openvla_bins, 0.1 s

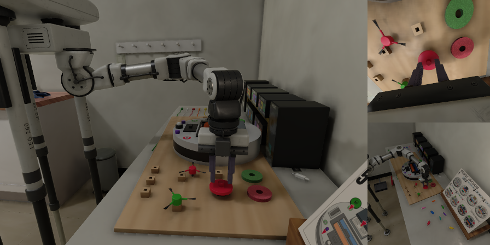R 93 134 510, 2 96 29, 98 3 -17, 30. Base. Camera 339, -2 -96 -29

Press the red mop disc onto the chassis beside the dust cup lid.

128 130 129 128 128 128 70 128 128 128
